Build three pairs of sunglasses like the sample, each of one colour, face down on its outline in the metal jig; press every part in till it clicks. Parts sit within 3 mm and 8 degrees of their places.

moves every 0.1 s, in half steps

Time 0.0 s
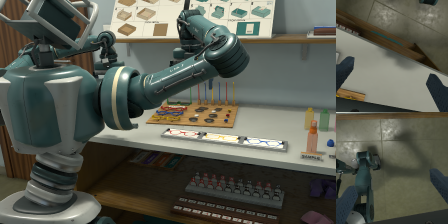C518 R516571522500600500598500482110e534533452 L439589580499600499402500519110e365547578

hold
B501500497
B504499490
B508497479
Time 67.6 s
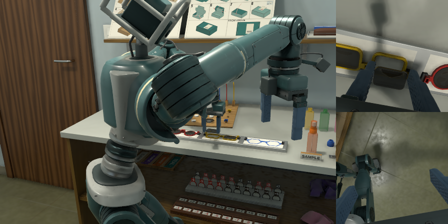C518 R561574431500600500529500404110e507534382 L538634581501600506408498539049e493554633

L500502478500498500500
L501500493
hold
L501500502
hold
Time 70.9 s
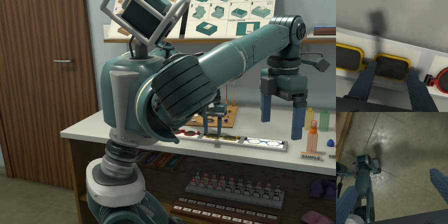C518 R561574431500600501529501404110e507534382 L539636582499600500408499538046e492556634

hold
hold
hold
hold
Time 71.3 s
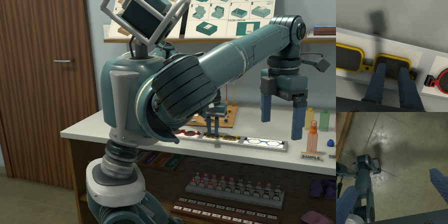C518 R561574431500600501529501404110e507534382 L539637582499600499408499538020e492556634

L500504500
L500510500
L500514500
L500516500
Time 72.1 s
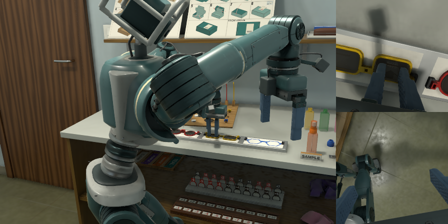C518 R560574431500600501529501404110e507534382 L539638582499600501408499538020e493557634

hold
hold
L500504500
L501480502e490486503
L506462515500492500500e480480506
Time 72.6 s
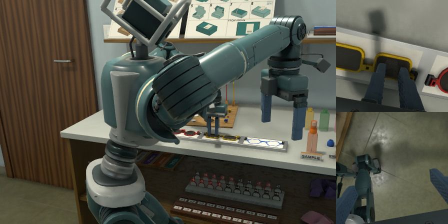C518 R561574432500600500529501404110e507535382 L540637582499600500408499538020e492556634

L511456530499482498500e471484508
L518472549500470500500e472490507
L522490561500464500500
L523496562500462500500
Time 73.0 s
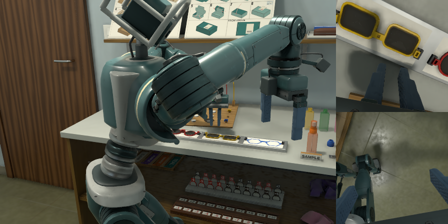C518 R561574431500600501529501404110e507535382 L544631593499600500401499516020e487554636

L522496565500462500512
L524498564500462500500
L524500564500460500500
L523500562500462500500
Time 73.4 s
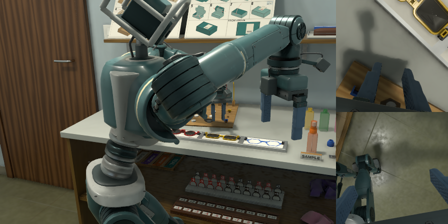C518 R561574431500600501529501404110e507534382 L549630607499600499401499487032e483555637

L524498564500462500500
L524498564502462499500
L524498564502462499500
L523498562500462500500e510496497
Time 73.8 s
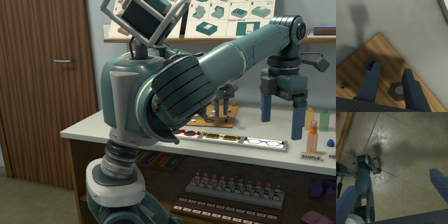C518 R561574431500600501529501404110e507534382 L554630620499600499409499459032e483556637

L523498562500462500500
L524500564502462499500
L524500564500462500500
L524502564500462500500
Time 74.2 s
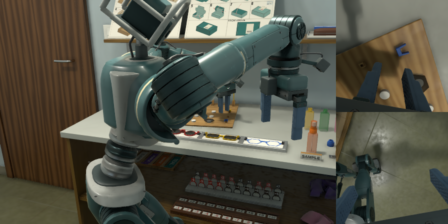C518 R561574431500600501529501404110e507534382 L559630634499600499424498435032e486556636

L523504562500462500500
L524504564502462499500
L523506562502462499500
L524508564500462500500
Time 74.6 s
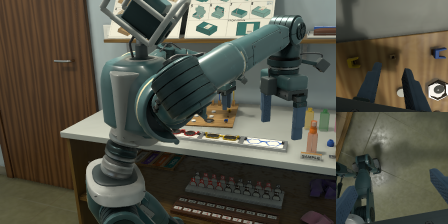C518 R561574431500600501529501404110e507534382 L564631648499600499446499416032e492558634

L523510562500462500500
L521510559502464499500
L520508553502468499500
L516506541500476500500
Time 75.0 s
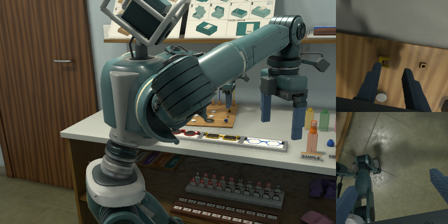C518 R561574431500600500529501404110e507534382 L569633659499600499466499406032e501561631

L510506529500484500500
hold
L501500506
hold
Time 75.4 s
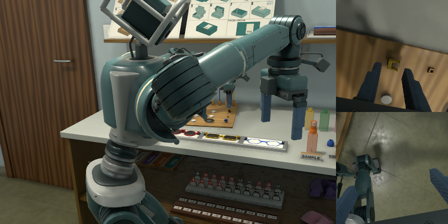C518 R561574431500600500529501404110e507534382 L570633663499600499473499404032e505563629

hold
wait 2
L501510497
L501518497
L501522497503500501500
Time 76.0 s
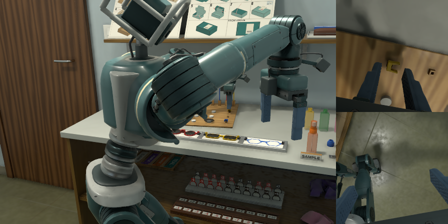C518 R561574431500600500529501404110e507534382 L570635662499600499473499404032e505564629

L501520497
L501516497
L500512500
L500508500
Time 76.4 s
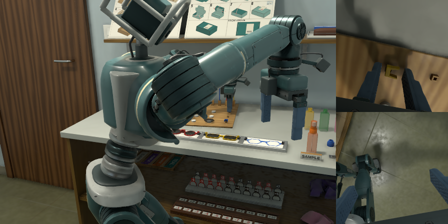C518 R561574431500600500529501404110e507534382 L570639662499600500473500404032e506566628

hold
hold
L500500500500500500479
hold
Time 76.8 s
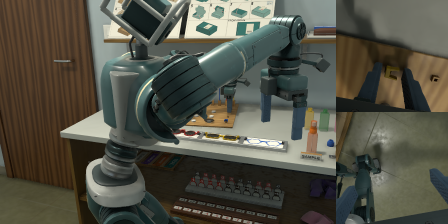C518 R561574431500600501529501404110e507534382 L570639662499600500473500404026e506566628

hold
hold
hold
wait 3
L500480500
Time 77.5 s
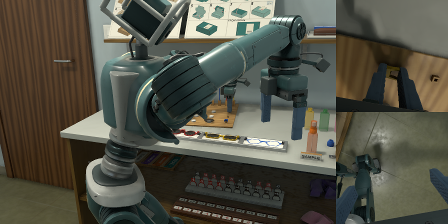C518 R561574431500600500529501404110e507534382 L570639662499600500473500404018e506566628

L498462496
L491460473500502500500
L486470446e458462519
L480482422500504500500e452464520
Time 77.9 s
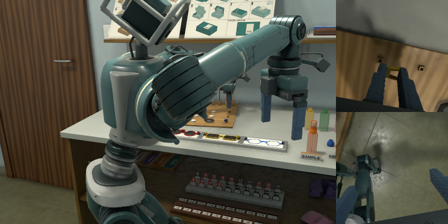C518 R561574431500600500529501404110e507534382 L569632656499600501472501404018e500560631

L477492406498504501500e455472517
L473498399498504501500
L474500396498504501500
L475498398498504501500
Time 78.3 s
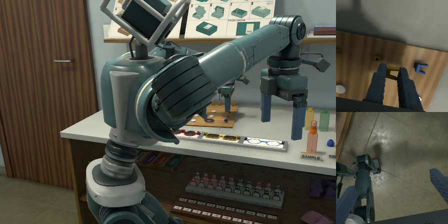C518 R561574431500600500529501404110e507534382 L564631638499600501470501405018e491555634

L476498400498504501500
L475498398498504501500
L475500398498504501500
L476502400500504500500e509488495
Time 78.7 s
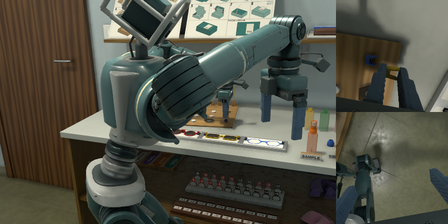C518 R561574431500600500529501404110e507534382 L558630614499600500467500406018e489554635

L476506400500504500500e518484491
L474508401498506501500
L475510403
L479512410498504501500
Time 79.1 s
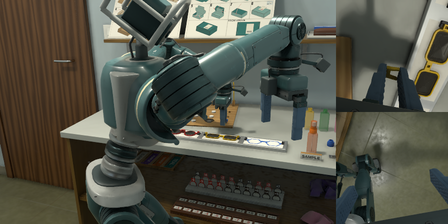C518 R561574431500600500529501404110e507535382 L552632593499600500464500407018e494551633

L480514421
L484510443500502500500
L491508460500502500500
L496504479
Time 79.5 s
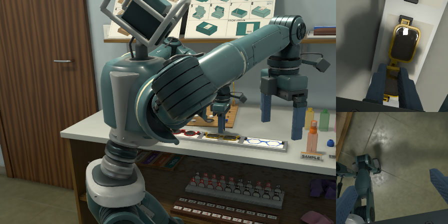C518 R561574431500600500529500404110e507535382 L548634580499600501462500408018e500551630

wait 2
L500500500
hold
L500506500
L502512499501500502500
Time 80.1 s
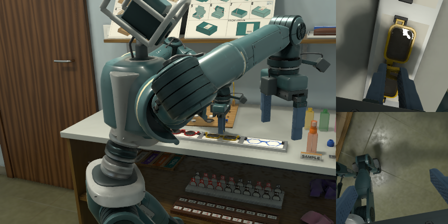C518 R561574431500600500529501404110e507535382 L548635579499600500462500408018e501551629

L502514499
L500510500
L500508500
L500508500
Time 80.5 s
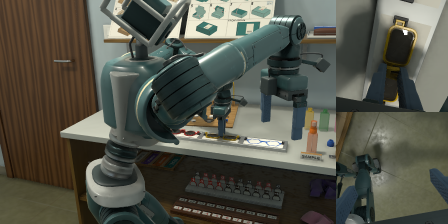C518 R561574431500600500529501404110e507535382 L548637579498600501462500408018e502552629

L500512500
L500514500
L500518500
L500524500
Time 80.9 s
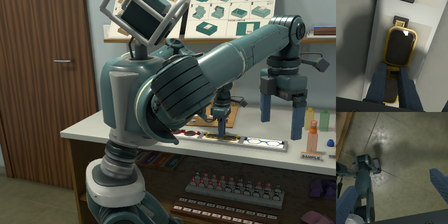C518 R560574431500600501529501404110e507535382 L548638578498600501462500408018e503553629

hold
hold
L498512501
L498502501
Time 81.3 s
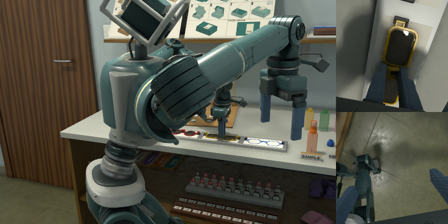C518 R561574431500600501529501404110e507535382 L548638579498600501462500408018e503553629

hold
hold
L500500500
hold
L500500500500500500510
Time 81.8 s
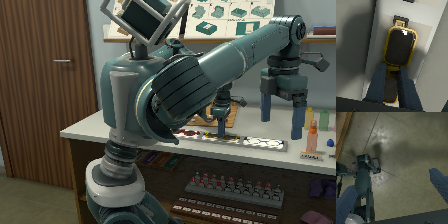C518 R561574431500600501529501404110e507535382 L548638579498600501462500408018e502553629

L500500500500500500509
hold
hold
L500496500
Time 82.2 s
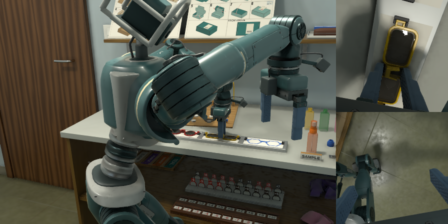C518 R561574431500600500529501404110e507535382 L548638579498600501462500408027e502553629

L500478500e496484500
L499460503500498500500e489476501
L489458517500490500500
L477468534500480500500
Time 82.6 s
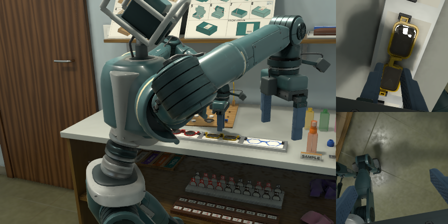C518 R561574431500600501529501404110e507534382 L547630581498600501466500406027e499550630

L466482551500470500500
L457494560500464500519
L454500564500462500500
L457500565500462500500
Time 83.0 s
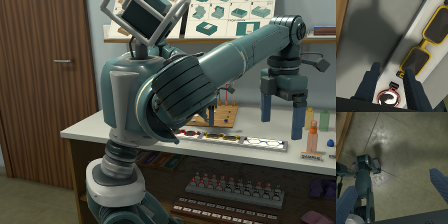C518 R561574431500600501529501404110e507534382 L538629594498600500492500400040e483552636

L458500567500462500500
L457500565500462500500
L455500566501462502500
L455500566503462501500
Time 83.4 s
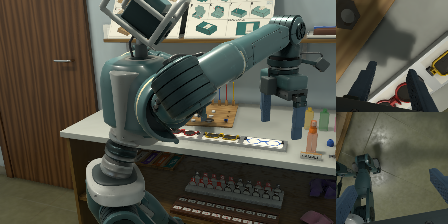C518 R561574431500600501529501404110e507534382 L529629608498600500521500402046e465558639

L455500566502462499500
L457500565500462500500
L458500567500462500500
L458500567501462502500
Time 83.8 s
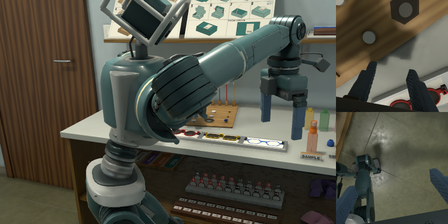C518 R561574431500600501529501404110e507534382 L520629622499600499547500412046e449565637

L455500566501462502500
L457502565500462500500
L457504565502462499500
L458504567502462499500
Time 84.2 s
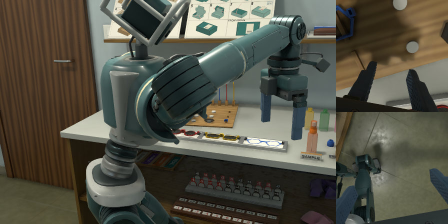C518 R561574431500600501529501404110e507534382 L512629635499600499568500427046e437571633

L456506568500462500500e466524482
L455508566500460500500
L457510565501460502500
L457510565501462502500
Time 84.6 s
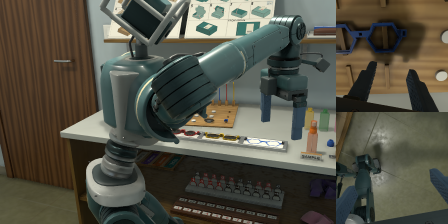C518 R561574431500600501529501404110e507534382 L502630649499600499586500450046e430575630

L461510560500466500500
L465510554502470499500e489512492
L472508541502476499500
L481506528500484500500
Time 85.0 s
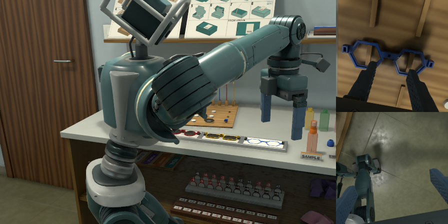C518 R561574431500600501529501404110e507535382 L494633661500600499596500472046e427577628

L490502516501492502500
hold
hold
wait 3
L501500497
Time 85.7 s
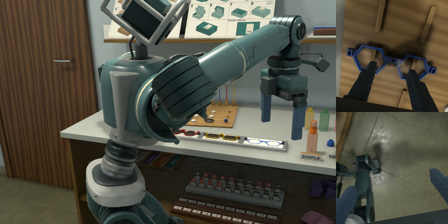C518 R561574431500600500529501404110e507534382 L493633662499600500596501474046e427577628

hold
hold
hold
L498510501
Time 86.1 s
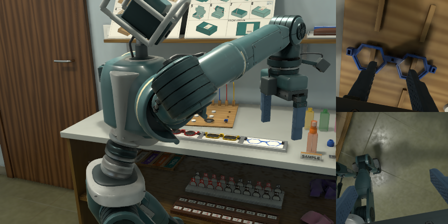C518 R561574431500600500529501404110e507534382 L494633662499600500596501474046e427577628

L497520504
L499522503
L500520500
L500516500
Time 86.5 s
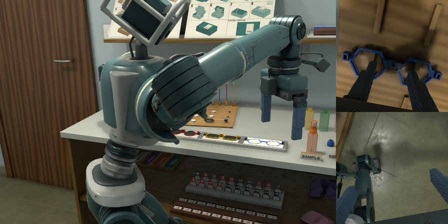C518 R561574431500600500529501404110e507534382 L493637662499600500596501474046e427576628

L500512500
hold
L500504500
L500502500499500498482
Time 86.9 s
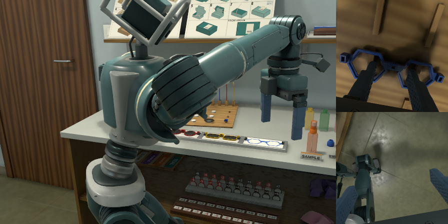C518 R561574431500600501529501404110e507534382 L493639662499600500596501474046e428576628

hold
hold
hold
hold
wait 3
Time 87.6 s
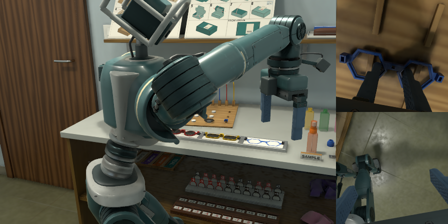C518 R561574431500600501529501404110e507534382 L493639662499600499596500474033e427576628

L500480500
L504460495e499506498
L521460476e506502504
L544472455e517492511
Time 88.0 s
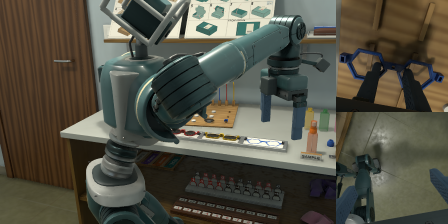C518 R561574431500600500529500404110e507534382 L495633660500600499596500474033e428577628

L562484437501502502500e530486519
L572494425500504500500
L574500421
L573502420498504501500
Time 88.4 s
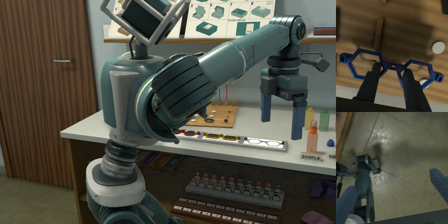C518 R561574431500600500529500404110e507534382 L509631645499600500596501472033e436572633

L574500421
L574498421499502498500
L574498421499502498500
L574500421499504498500
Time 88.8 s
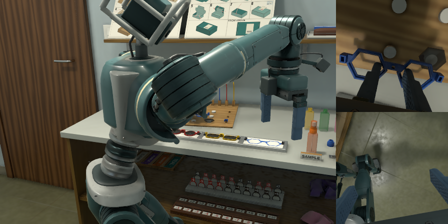C518 R561574431500600500529500404110e507534382 L525631628499600500595501470033e452564638

L574500421500504500500
L576498421
L575498423499502498500
L574500421499504498500
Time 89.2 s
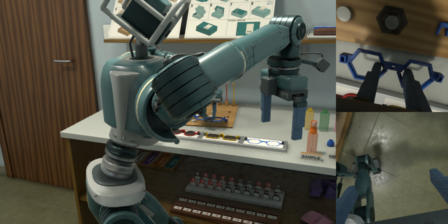C518 R561574431500600500529500404110e507534382 L541631611498600500595501468033e474557638

L574502421
L574502421500504500500
L575502423e603484461
L575504423499502498500
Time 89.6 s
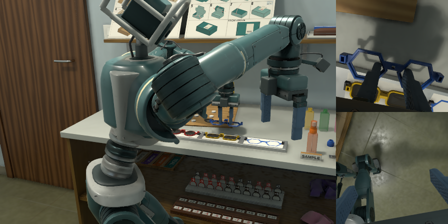C518 R561574432500600500529500404110e507534382 L557631594498600500594502466033e497554632

L575506423499504498500
L574508421
L574508421500502500500
L573508422500502500500
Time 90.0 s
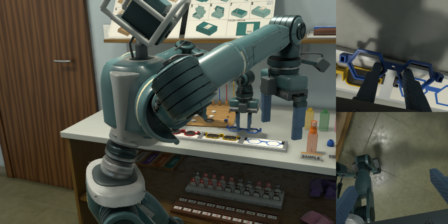C518 R561574431500600500529500404110e507535382 L571633579498600500593501464033e516555620

L569510429499504498500
L560510438
L546508454
L531504468500502500500
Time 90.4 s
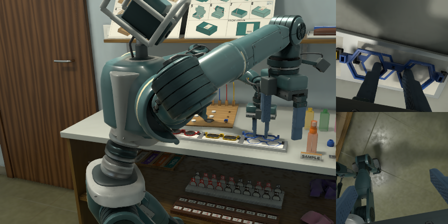C518 R561574431500600500529500404110e507535382 L586635564499600500593501462033e529558607

L515502486
L504500495
hold
hold
L501500502
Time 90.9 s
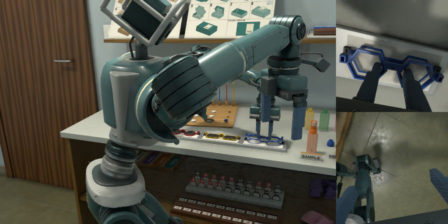C518 R561574431500600500529501404110e507535382 L588635561498600500592501461033e530559605

hold
L500502500
L499506498499500498500
L500508500
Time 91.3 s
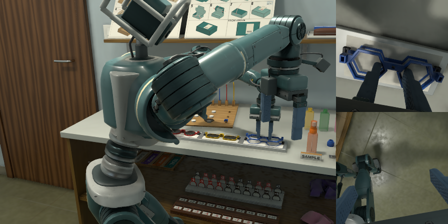C518 R561574431500600501529501404110e507535382 L588636561499600500592501461033e530559605

L500510500
L500512500
L500512500
L500510500
